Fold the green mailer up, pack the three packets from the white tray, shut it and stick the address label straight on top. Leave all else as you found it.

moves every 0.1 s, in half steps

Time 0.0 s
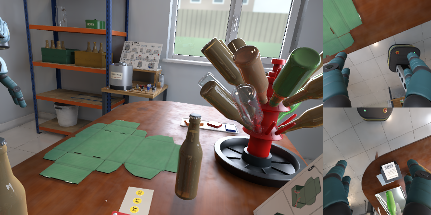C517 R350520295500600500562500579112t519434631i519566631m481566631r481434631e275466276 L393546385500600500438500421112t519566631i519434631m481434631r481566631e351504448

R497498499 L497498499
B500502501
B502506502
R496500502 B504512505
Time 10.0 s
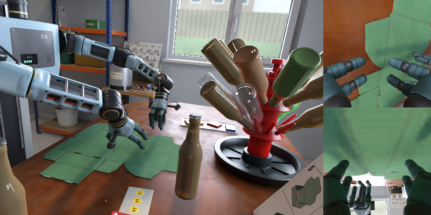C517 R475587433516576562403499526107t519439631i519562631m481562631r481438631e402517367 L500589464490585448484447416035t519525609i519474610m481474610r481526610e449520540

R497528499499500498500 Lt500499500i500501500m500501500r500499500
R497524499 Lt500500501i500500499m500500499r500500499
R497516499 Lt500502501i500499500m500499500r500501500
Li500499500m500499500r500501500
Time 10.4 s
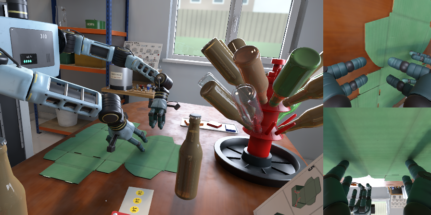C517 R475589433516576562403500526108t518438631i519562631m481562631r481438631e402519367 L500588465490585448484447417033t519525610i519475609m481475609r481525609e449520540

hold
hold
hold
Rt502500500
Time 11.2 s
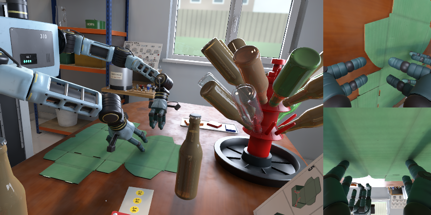C517 R475589433516577562403500526108t518439631i519562631m481562631r481438631e402519368 L500588464490585448484447417034t519525610i519475609m481475609r481525609e449521539

Rt503499499 L500500500
hold
hold
R497520499 L500522496
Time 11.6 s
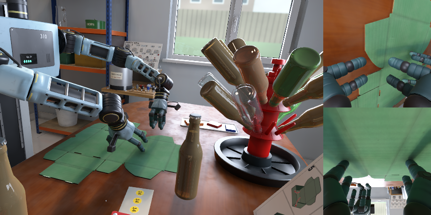C517 R475589433516577562403500525108t518439631i519562631m481562631r481438631e402519368 L500589464490585448484447417034t519525610i519475609m481475609r481525609e449521539

R497526499i500498501 L500542491
L500542491
Rt503499500 L501528493
R496526500 L502512487
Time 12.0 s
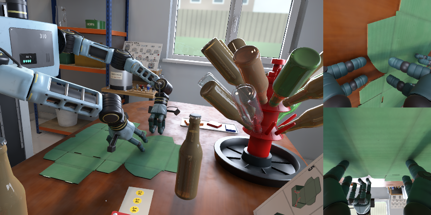C517 R475589433516577562403500526108t518439631i519563631m481562631r481438631e403519368 L500594463490585448484447417034t519525610i519475609m481475609r481525609e448524536

Ri500497501 L501504481
L502502474
L502502474
Rt503499501i500497501 L503502480
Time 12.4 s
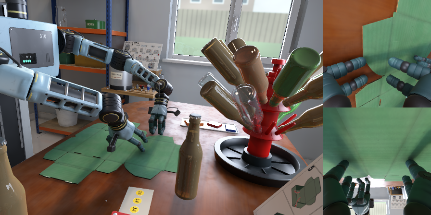C517 R475589433516577562403500526108t518438631i519562631m481562631r481438631e403519368 L501594461491585449485448416034t519525610i519475609m481475609r481525609e449524534

Rt503499501 L500502482
Ri500497502 L499502485497502495500
L497500486498502488500
L497500486497502486500
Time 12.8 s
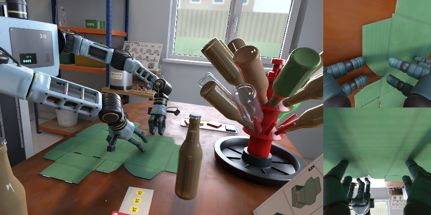C517 R475589433517577562403500526109t519438631i519562631m481562631r481438631e402519368 L501594460495585448483448416035t519525610i519474611m481475609r481525609e449524534

Ri500496501 L497498486498502483500
Ri500496501 L497498486498502483500i500502499e499488521
Rt501503501i500493502m500494502r500506502 L497496486496502479500i500503498e500484525
Rt500508502i500487503m500487503r500513503 L495494487496502471500i500504497
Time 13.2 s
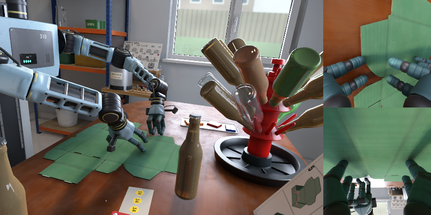C517 R475589433517577561404500526110t519437631i519562631m481560632r481440632e402519368 L501594460504585448478450416037t519525610i519472612m481475609r481525609e449522538

Rt500513503i500480504m500481503r500519503 L494492485496502462500
Ri500481504 L494490485496502453500i500505496
Rt501511503i500484504m500494501r500506501 L493490483496498453500i500505496
Rt501508502i500488503m500503500r500497500 L495492482499482464500i500505496
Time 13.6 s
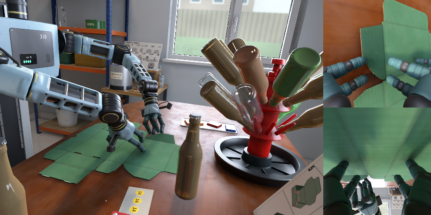C517 R476589433517577561404500527109t517438631i519562631m481545634r481455634e402519368 L501592459526581447468456416035t519525610i519474610m481475609r481525609e448517545

Rt501506501i500491502m500508499r500492499 L499494480501464481500i500505496
Rt501505501i500493502m500509498r500491498 L503498480501450493500
Rt501504501i500494502m500509498r500491498 L511500486504442498500i500501500
Rt502503501i500495502m500507499r500493499 L512498489502438499500i500498502
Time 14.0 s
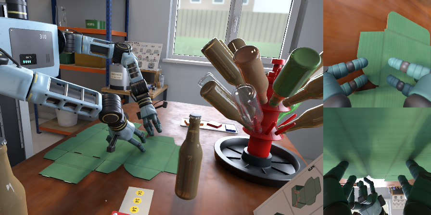C517 R476590433517577562404499527109t517438631i519563630m481554633r481446633e402519368 L502592456542580458489459410031t519525610i519478607m481475609r481525609e449515542

Ri500496502m500505499r500495499 L515496490504436498500
Rt502502501m500504499r500496499 L515498490504434498500i500498502
Ri500497501 L514498488504438498500
L511500487502454499500
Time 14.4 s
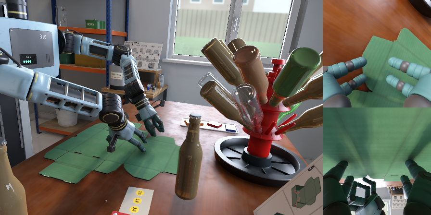C517 R476589433517577562404499527110t518436630i519562631m481558632r481442632e403519368 L504592457554581477521461410033t519525610i519476610m481473611r481525609e450518536

Rm500502500r500498500 L508500489498476501500m500503498
Ri500498501 L514502497489496506500m500504497
L521504505480508513500
L529504512473514517500m500505496
